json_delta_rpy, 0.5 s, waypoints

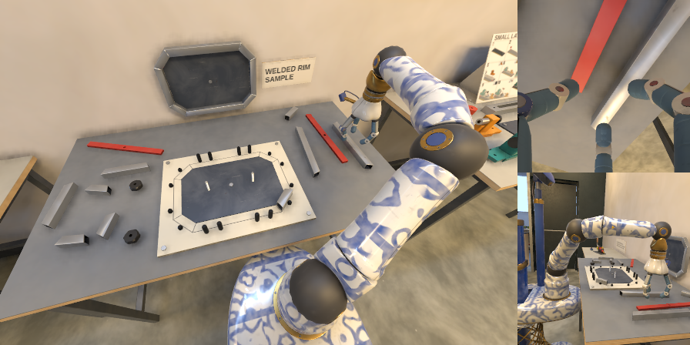R 482 -336 91, 0 0 -100, 0 -100 0, 56, tips 0 -36 147, 31 18 146, -31 18 146. Base. Camera 15 132 562, 62 -15 -77, -24 -97 0

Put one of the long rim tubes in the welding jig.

{"arm": {"position": {"x": -0.3, "y": 0.7, "z": 0.5}, "rotation": {"roll": -0.1, "pitch": 0.0, "yaw": 0.0}, "thumb": {"thumb_x": 0.0, "thumb_y": -0.1, "thumb_z": 0.0}, "index": {"index_x": -0.5, "index_y": 0.2, "index_z": -0.1}, "middle": {"middle_x": 0.5, "middle_y": 0.0, "middle_z": -0.1}}, "base": {"forward": 36.3, "left": -45.0, "turn_left": 0.4}}
